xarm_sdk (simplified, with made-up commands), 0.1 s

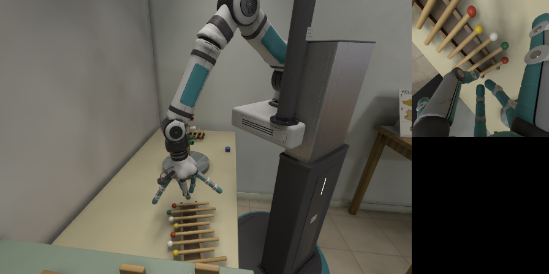R 92 473 97, -10 -11 -99, 86 -51 -3, 18, tips 0 -17 147, 113 -37 129, 10 14 147, -10 14 147, -113 -37 129. Base. Camera -415 747 576, 75 -52 -41, -57 -82 0
arm.set_servo_cartesian([91.5, 472.9, 97.4, -178.5, 8.5, 59.3])
arm.set_gripper_position(96)
arm.move_thumb(0.0, -16.9, 146.7)
arm.move_index(112.7, -36.8, 129.0)
arm.move_middle(9.9, 13.6, 146.7)
arm.move_ring(-9.8, 13.8, 146.5)
arm.move_little(-112.8, -36.8, 129.1)
base.move(0.0, 0.0, 0.0)

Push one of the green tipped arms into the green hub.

arm.set_servo_cartesian([83.6, 479.0, 83.5, -179.9, 9.1, 61.8])
arm.move_thumb(0.0, -17.0, 146.8)
arm.move_index(112.9, -37.0, 129.3)
arm.move_middle(10.0, 14.0, 146.9)
arm.move_ring(-9.5, 13.8, 147.0)
arm.move_little(-113.0, -36.9, 129.5)
